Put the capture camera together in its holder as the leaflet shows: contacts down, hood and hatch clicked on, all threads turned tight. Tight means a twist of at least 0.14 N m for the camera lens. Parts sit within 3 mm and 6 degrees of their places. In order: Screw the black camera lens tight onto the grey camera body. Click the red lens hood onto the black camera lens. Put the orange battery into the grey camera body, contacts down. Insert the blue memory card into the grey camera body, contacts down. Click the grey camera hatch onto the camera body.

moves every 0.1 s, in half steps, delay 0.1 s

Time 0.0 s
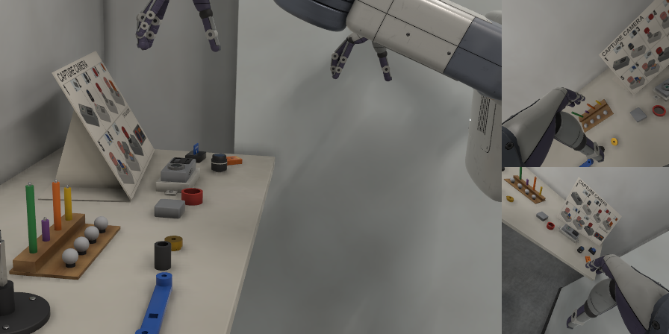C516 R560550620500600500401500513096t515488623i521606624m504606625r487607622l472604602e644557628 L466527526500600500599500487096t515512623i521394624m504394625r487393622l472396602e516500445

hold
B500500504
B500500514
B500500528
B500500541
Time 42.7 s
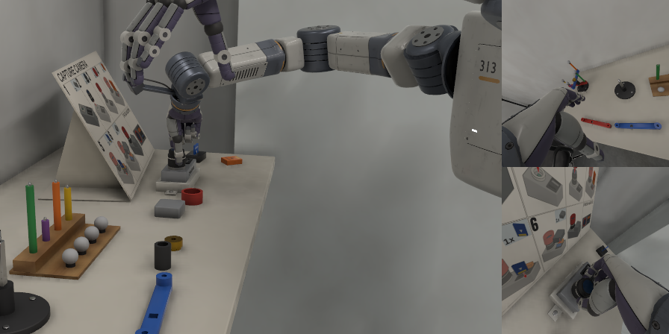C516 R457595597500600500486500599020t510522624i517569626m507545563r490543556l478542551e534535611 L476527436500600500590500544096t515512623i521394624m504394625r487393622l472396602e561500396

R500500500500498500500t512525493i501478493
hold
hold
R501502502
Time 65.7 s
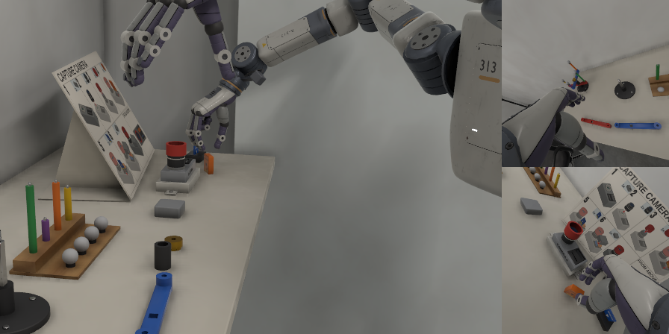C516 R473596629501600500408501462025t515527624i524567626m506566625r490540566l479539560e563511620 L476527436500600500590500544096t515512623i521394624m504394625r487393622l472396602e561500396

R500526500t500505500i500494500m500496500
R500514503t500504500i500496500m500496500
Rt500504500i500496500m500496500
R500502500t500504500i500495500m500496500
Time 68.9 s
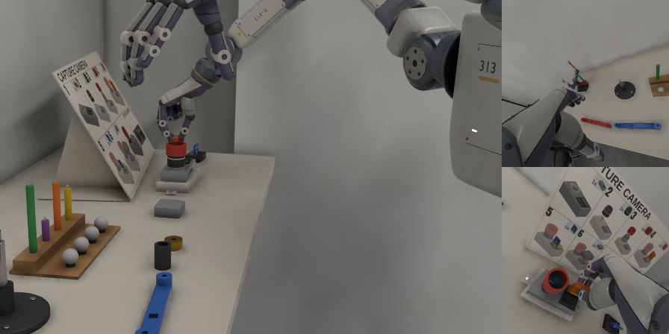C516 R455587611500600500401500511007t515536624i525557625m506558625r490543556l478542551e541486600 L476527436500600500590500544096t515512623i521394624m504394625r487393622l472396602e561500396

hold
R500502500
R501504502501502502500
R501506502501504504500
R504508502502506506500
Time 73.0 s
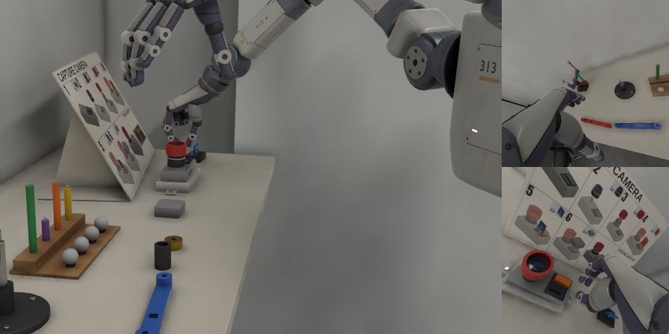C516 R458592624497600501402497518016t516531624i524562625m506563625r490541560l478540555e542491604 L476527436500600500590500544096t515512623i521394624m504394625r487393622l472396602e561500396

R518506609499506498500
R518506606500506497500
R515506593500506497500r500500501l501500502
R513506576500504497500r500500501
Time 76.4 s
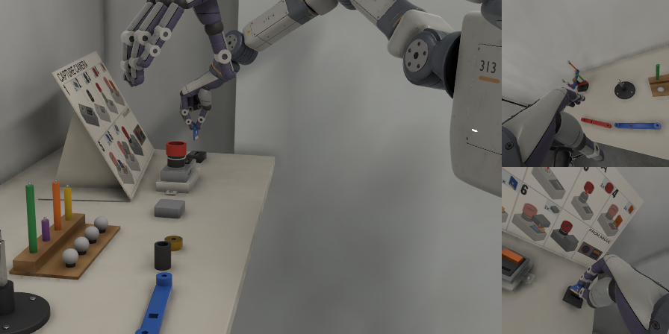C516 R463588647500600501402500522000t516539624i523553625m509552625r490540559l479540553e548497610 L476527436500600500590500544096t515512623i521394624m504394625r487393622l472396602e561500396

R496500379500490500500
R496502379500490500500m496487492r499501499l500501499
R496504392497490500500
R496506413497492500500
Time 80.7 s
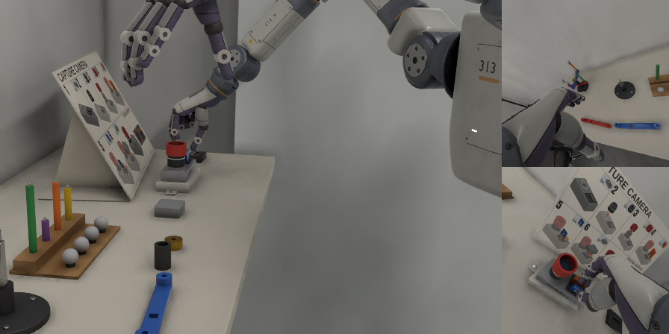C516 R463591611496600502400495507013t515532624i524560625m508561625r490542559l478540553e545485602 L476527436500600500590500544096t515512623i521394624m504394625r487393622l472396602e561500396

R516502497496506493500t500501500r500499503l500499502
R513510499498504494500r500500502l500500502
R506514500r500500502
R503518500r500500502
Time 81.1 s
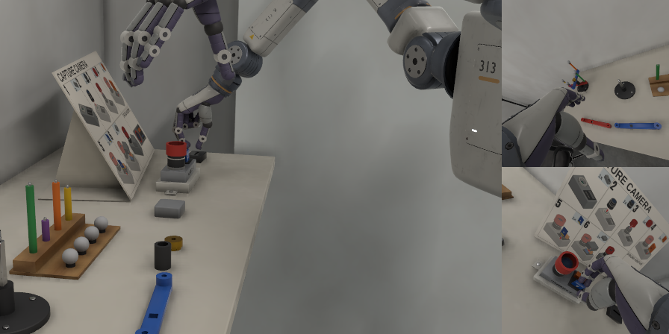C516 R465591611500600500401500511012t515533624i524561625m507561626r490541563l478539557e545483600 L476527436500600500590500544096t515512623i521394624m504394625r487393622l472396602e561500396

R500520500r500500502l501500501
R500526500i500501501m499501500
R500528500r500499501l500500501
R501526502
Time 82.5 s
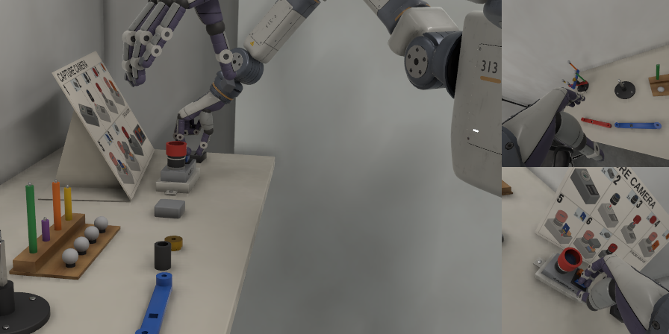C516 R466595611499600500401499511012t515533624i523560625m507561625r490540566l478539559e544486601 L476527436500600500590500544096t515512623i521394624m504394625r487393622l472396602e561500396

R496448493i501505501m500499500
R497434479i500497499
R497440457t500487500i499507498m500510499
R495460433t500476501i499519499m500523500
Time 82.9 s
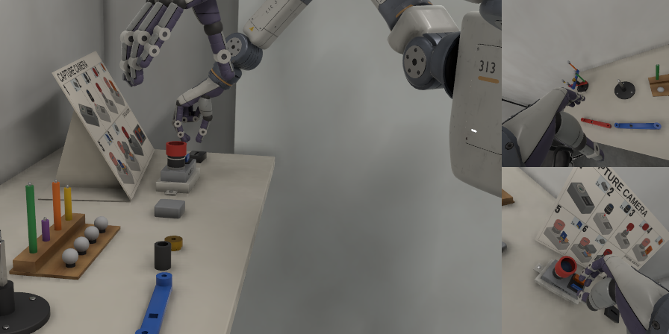C516 R465585608500600500401500511015t515533624i524564626m507562626r490540566l478539559e545480597 L476527436500600500590500544096t515512623i521394624m504394625r487393622l472396602e561500396

R489482411t500476500i500521500m500523500
R486498396i500514500
R487504387500502500500
R487506384
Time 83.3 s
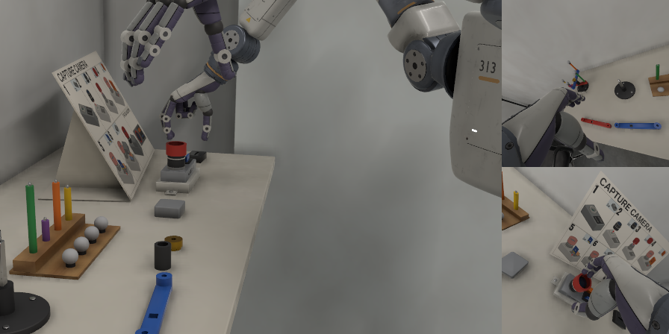C516 R463582591500600500401500511062t515509624i524585626m507586626r490540566l478539559e541472586 L476527436500600500590500544096t515512623i521394624m504394625r487393622l472396602e561500396

R489504393e462484432
R489504409e472492450
R490504421e482498470
R491508423e481504482
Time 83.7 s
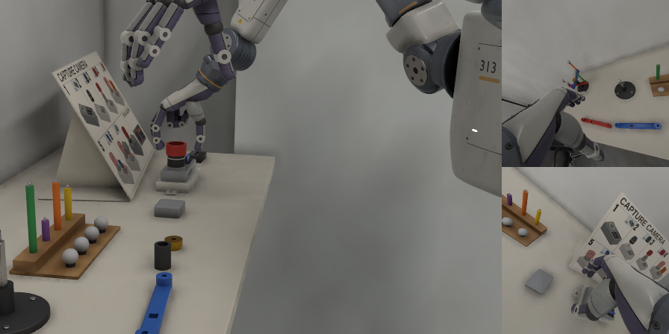C516 R461582571500600501401500512064t515508624i524586626m507586626r490540566l478539559e533468572 L476527436500600500590500544096t515512623i521394624m504394625r487393622l472396602e561500396

R490514416e477510486
R493530424e469526501
R493548443e467548532
R497560469e467566560
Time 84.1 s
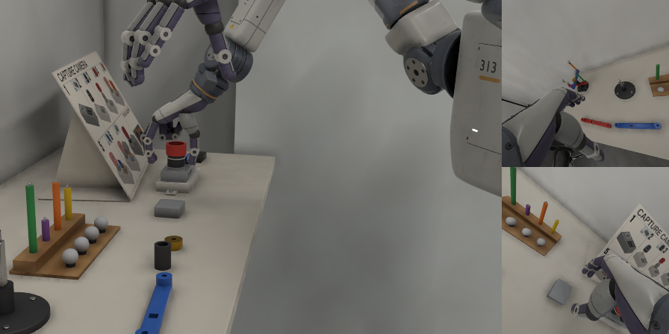C516 R459586556500600501401500512064t515508624i524586626m507586626r490540566l478539559e528470569 L476527436500600500590500544096t515512623i521394624m504394625r487393622l472396602e561500396

R498566489498502501500e471574570
R500554500e479564558
R500538500e487544537
R500518497500500500500e493522517
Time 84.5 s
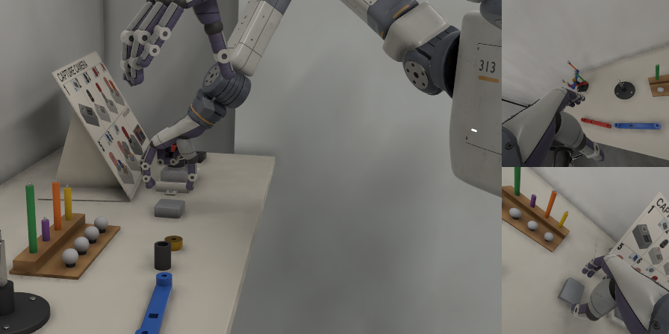C516 R459598554500600500401500513064t515508624i524586626m507586626r490540566l478539559e523482580 L476527436500600500590500544096t515512623i521394624m504394625r487393622l472396602e561500396

R500506497
hold
hold
hold
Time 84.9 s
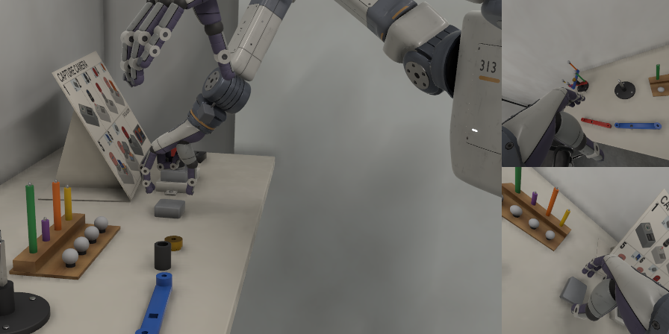C516 R459599553500600500401500513064t515508624i524586626m507586626r490540566l478539559e522485582 L476527436500600500590500544096t515512623i521394624m504394625r487393622l472396602e561500396

hold
R500500500
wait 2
R500508500
R500518500
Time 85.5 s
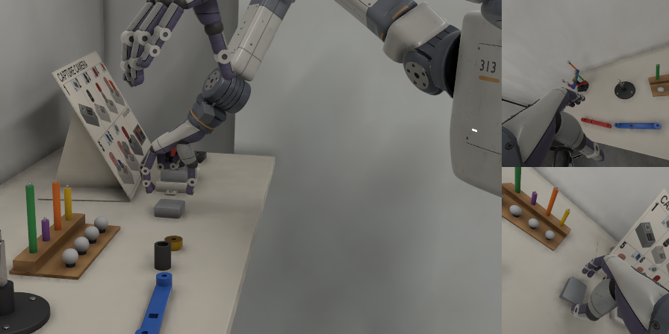C516 R459599553500600500401500513064t515508624i524586626m507586626r490540566l478539559e522485582 L476527436500600500590500544096t515512623i521394624m504394625r487393622l472396602e561500396

R500532500
R500540500t500507500i500496500m499495500
R500538503
R500530500i500496500m500495500
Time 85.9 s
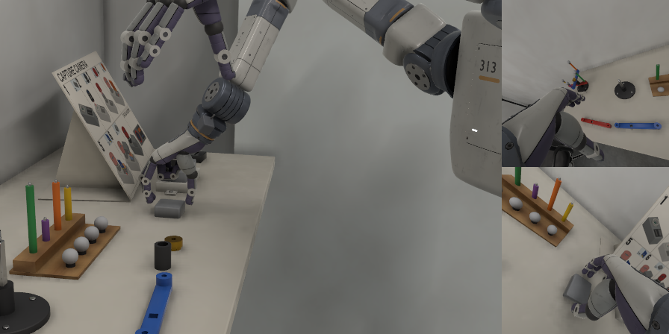C516 R459605553500600500401500513059t515510624i524584626m506584626r490540566l478539559e520490584 L476527436500600500590500544096t515512623i521394624m504394625r487393622l472396602e561500396

R500516500t500504500i500495500m500495500
R500508497t500504500i500495500m500495500
Ri500495500m500494500
Rt500499500i500499500m500499500
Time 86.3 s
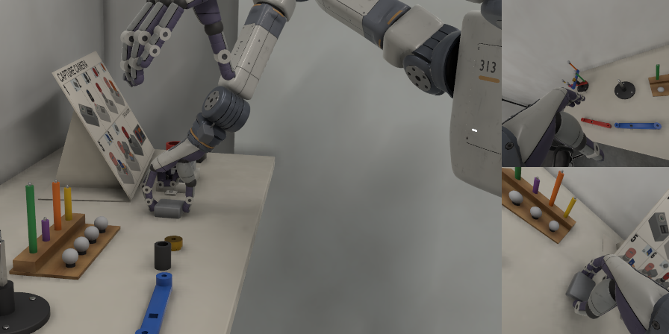C516 R459608553500600500401500513050t515514624i524579626m506579626r490540566l478539559e519494586 L476527436500600500590500544096t515512623i521394624m504394625r487393622l472396602e561500396

Rt501514498i499494499m500493498r500500499l501500499
Rt502530493i499487497m500487495r500500497l501500497
Rt504541488i498481496m499481494
R500496500t503539488r500500497
R501488502t503540487i498480496m499480494r500500497l500500498
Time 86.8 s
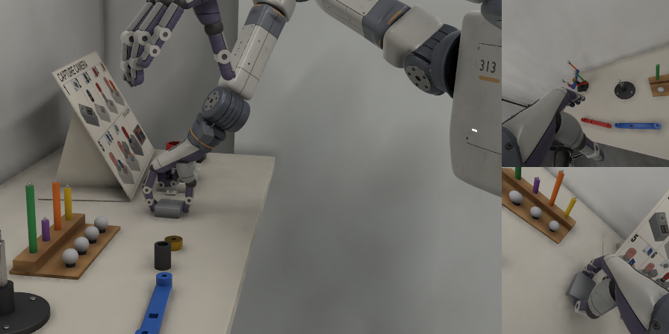C516 R459609553500600500401500513046t515516624i523577625m506577625r490540563l479539557e518495586 L476527436500600500590500544096t515512623i521394624m504394625r487393622l472396602e561500396

R500470500l501500498e511470488
R500446500i499479496r500500497l501501498e521446479
R500424503r500500497l500501498e532428470
R499410511e549426484
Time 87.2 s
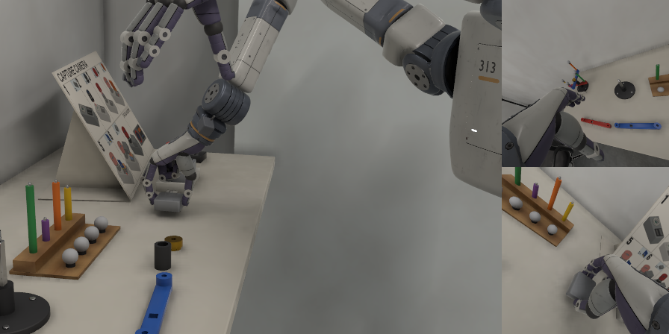C516 R459603553500600500401500513046t515517624i523578625m506577625r490540561l479540555e520489584 L476527436500600500590500544096t515512623i521394624m504394625r487393622l472396602e561500396

R499414530r500501498l500500498e560442509
R500428555e564466534
R500446585r500501498l500501498e563480546
R498464605499498498500e553482531
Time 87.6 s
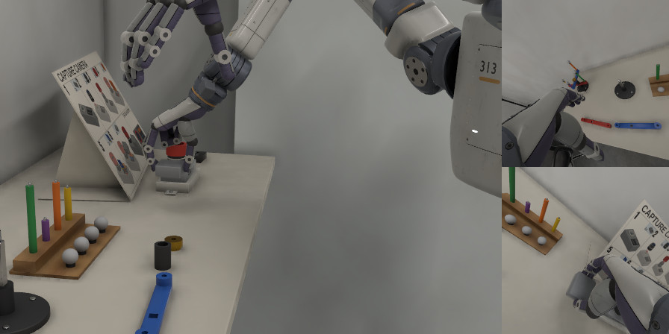C516 R459587559500600500401499513046t515517624i524577625m506577625r491541558l479540553e531478585 L476527435500600500590500544096t515512623i521394624m504394625r487393622l472396602e561500396

R498474610e542482514
R497478606r499502499e528482502
R499478599503500500500e521484500
R496476599504500502500e534508534
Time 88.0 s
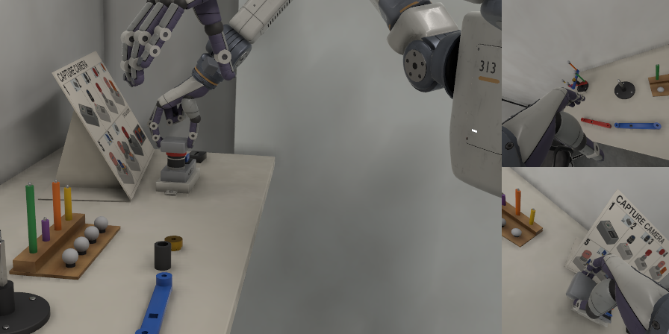C516 R459581579500600499401500512046t515517624i524577625m506577625r490541556l478541551e540475589 L476527436500600500590500544096t515512623i521394624m504394625r487393622l472396602e561500396

R497478598e556540576
R499484596500498500500e564564595
R502494597
R500510582
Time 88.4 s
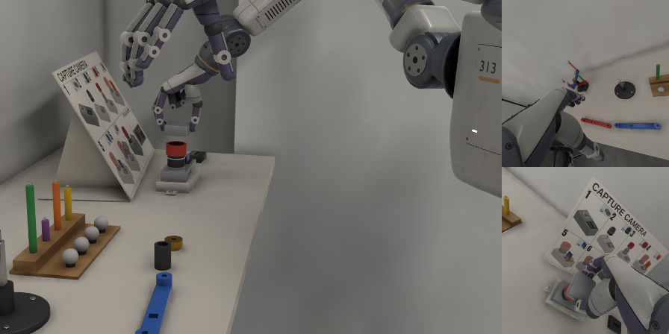C516 R458577598499600500401499512046t515517624i524577625m506577625r490543556l478541551e550481600 L476527436500600500590500544096t515512623i521394624m504394625r487393622l472396602e561500396

R499534559
R499554535
R499564517
R500556506
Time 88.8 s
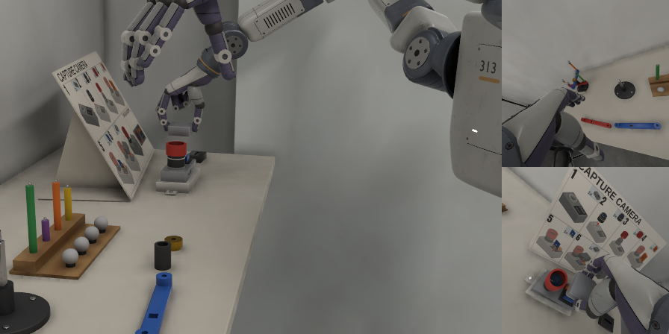C516 R458584611500600500401500511046t515517624i524577625m506577625r490543556l478541551e552493609 L476527436500600500590500544096t515512623i521394624m504394625r487393622l472396602e561500396

R500538500
R502518499
hold
hold
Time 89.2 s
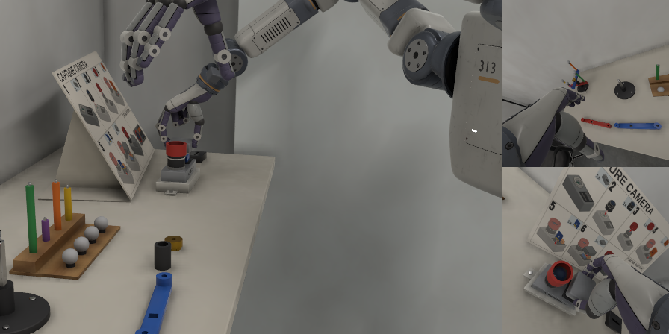C516 R458591611500600501401500512046t515517624i524577625m506577625r490543556l478541551e549494609 L476527436500600500590500544096t515512623i521394624m504394625r487393622l472396602e561500396

hold
hold
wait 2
R500502500
R498504501
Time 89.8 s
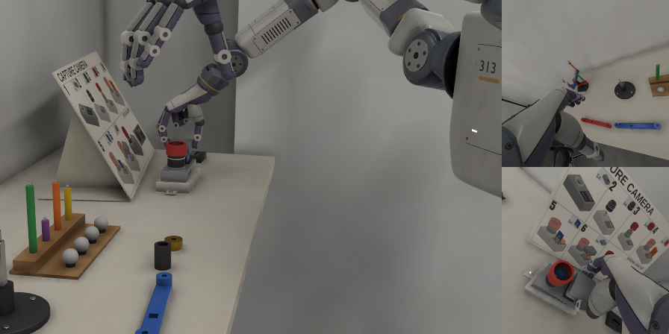C516 R459591611500600501401500512046t515517624i524577625m506577625r490543556l478541551e549494609 L476527436500600500590500544096t515512623i521394624m504394625r487393622l472396602e561500396

R500508503499500498500
R501510502
R503512500497498500500
R501512502
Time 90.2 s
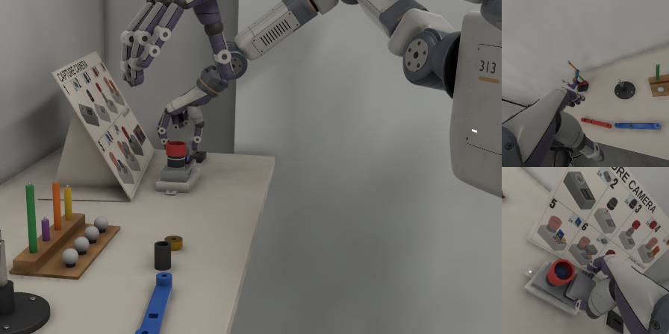C516 R459592611500600500401500511046t515517624i524577625m506577625r490543556l478541551e549495610 L476527436500600500590500544096t515512623i521394624m504394625r487393622l472396602e561500396

R500512500
R500512500
R499512498
R500512500
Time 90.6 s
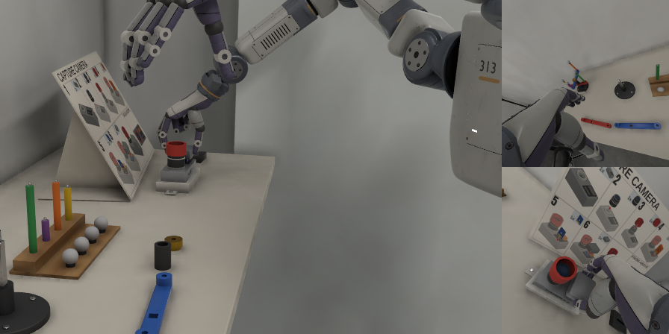C516 R459595611500600499401500511046t515517624i524577625m506577625r490543556l478541551e549497610 L476527436500600500590500544096t515512623i521394624m504394625r487393622l472396602e561500396

R500512500
R500512500e486498493
R500512500e486498493
R500512500e489498494
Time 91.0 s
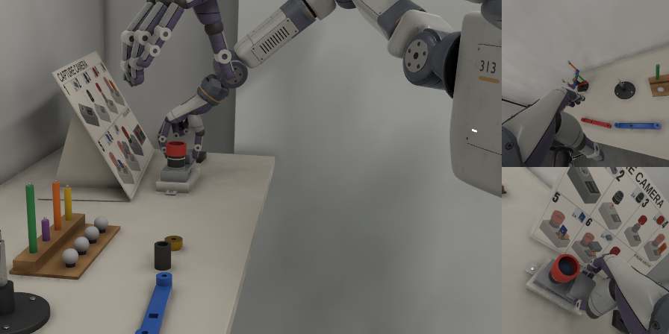C516 R459597611500600499401500511046t515517624i524577625m506577625r490543556l478541551e547498610 L476527436500600500590500544096t515512623i521394624m504394625r487393622l472396602e561500396

R500514500e493504498
R501518502e492506499
R501522502e490506498
R501526502e489510499
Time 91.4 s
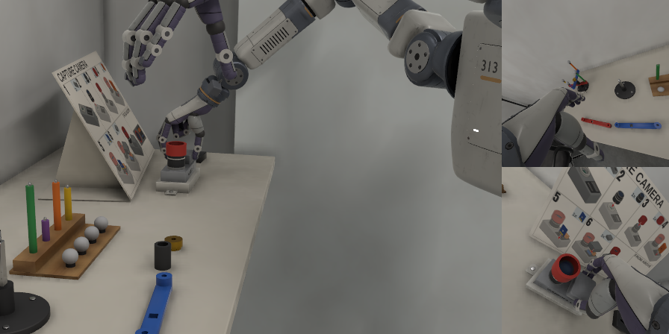C516 R459597611499600500401499511046t515517624i524577625m506577625r490543556l478541551e546497609 L476527435500600500590500544096t515512623i521394624m504394625r487393622l472396602e561500396

R501530502e487510498
R498534501e486512499
R500536503e486512499
R500538503e487510498
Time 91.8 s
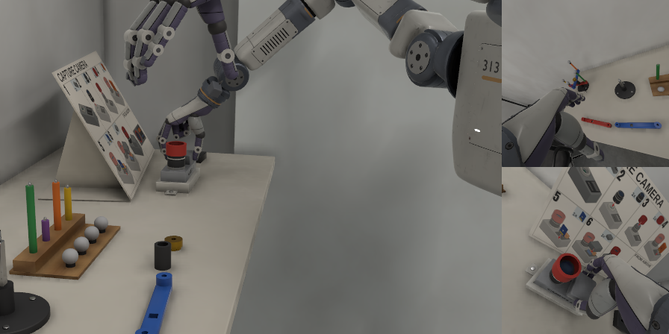C516 R459598611499600500401499511046t514516624i524577625m506577625r490543556l478541551e545497609 L477526435500600500590500544096t515512623i521394624m504394625r487393622l472396602e561500396

R494506502499500498500
hold
hold
hold
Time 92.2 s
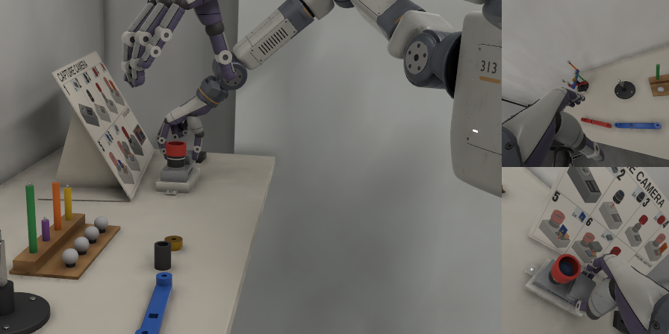C516 R458597611499600499401499511046t514515624i524575625m506576625r490543556l478541551e546497609 L476527436500600500590500544096t515512623i521394624m504394625r487393622l472396602e561500396

hold
hold
R497508503t502524495i499490498m500490497
R497506503t500502500i500499500m500499500
Rt500498500i500502500m500502500
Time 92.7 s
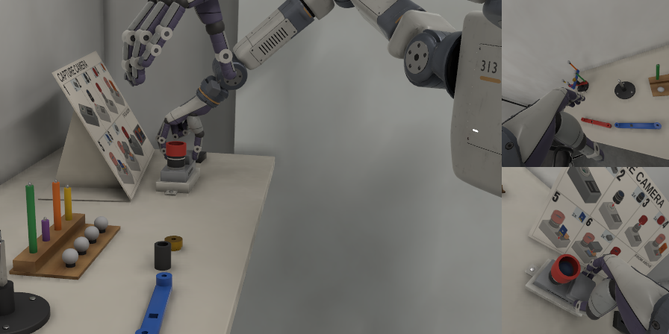C516 R458597611499600499401499511046t514515624i524576625m506576625r490543556l478541551e546497609 L476527436500600500590500544096t515512623i521394624m504394625r487393622l472396602e561500396

R500500503t500497500i500504500m500504500
R506486500t500492500i500510500m500509500r500499502l500499502
R513466499t500491500i500510500m500510500r500499504
R527442498t501495500i500506500m500506500l501498505
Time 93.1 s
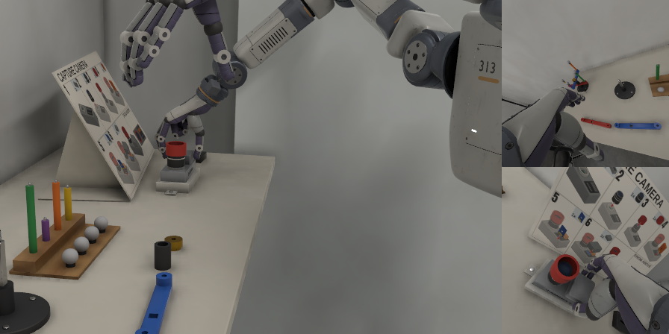C516 R458596611499600499401499511059t514508624i524583625m506582625r490542557l478541552e546497609 L475527436500600500590500544096t515512623i521394624m504394625r487393622l472396602e561500396

R539422496t501500500r500499506l501499503
R546412495
R549416495500500500500t500502500r500499505l500500502
R539436496r500500502
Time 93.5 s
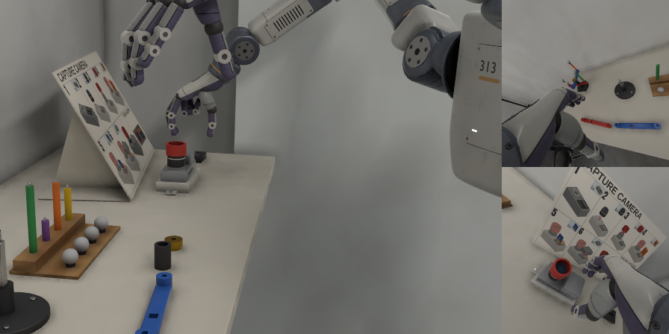C516 R466581611499600500401499511065t515506624i524587625m506587625r490541563l479540556e557488609 L476527436500600500590500544096t515512623i521394624m504394625r487393622l472396602e561500396

R526458496r500500502l500500502
R511480498l500500502
hold
hold
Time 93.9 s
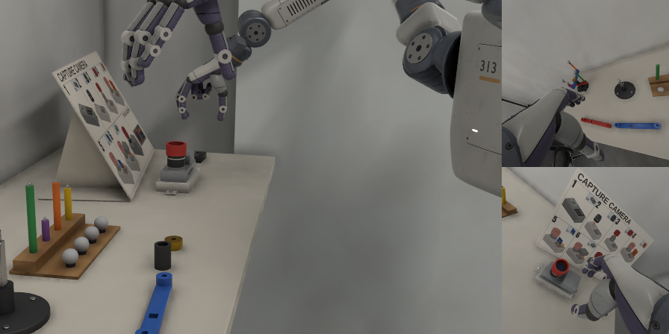C516 R471574610499600500401499511065t515507624i524587625m506587625r490540566l478539558e566484608 L476527436500600500590500544096t515512623i521394624m504394625r487393622l472396602e561500396

Rl501500501
hold
hold
hold
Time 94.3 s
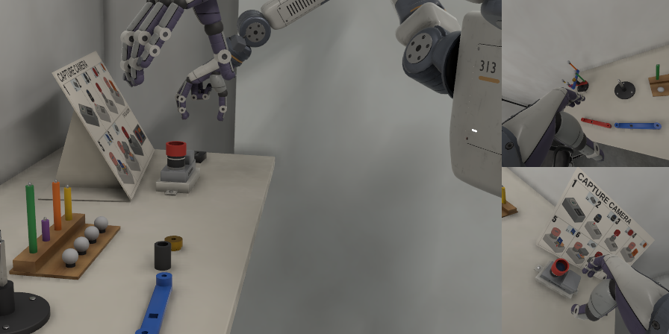C516 R470574610499600500401499511065t515507624i524587625m506587625r490540566l479539559e566484608 L476527436500600500590500544096t515512623i521394624m504394625r487393622l472396602e561500396

hold
hold
hold
hold
